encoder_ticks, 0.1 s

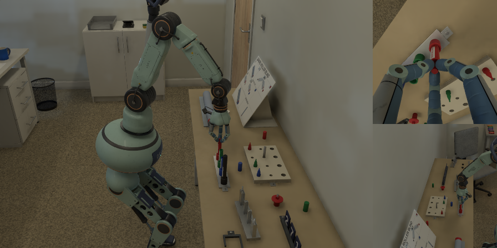R joints 6 7 124 1 38 -40, 355 -40 900, 1 0 -100, 84 54 0, 6, tips 0 -10 146, 8 5 147, -12 6 146. Torso joints 207. Base. Camera 588 -1475 1793, -23 84 -49, 97 26 -1
2116,2128,3460,2064,2484,1593,6,0,-10,146,8,5,147,-12,6,146,207,0,0,2048

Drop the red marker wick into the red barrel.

2116,2136,3464,2065,2470,1592,0,0,-2,143,-2,-1,141,-1,1,140,207,0,0,2048
